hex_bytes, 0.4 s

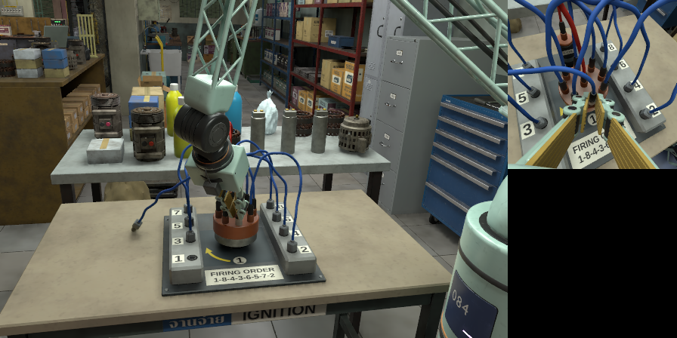R -32 495 1008, 20 81 55, 94 0 -34, 14. Base. Camera 655, 1 35 94, 100 -3 0

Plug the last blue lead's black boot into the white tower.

7CA80887E8057CE806FF4800800800
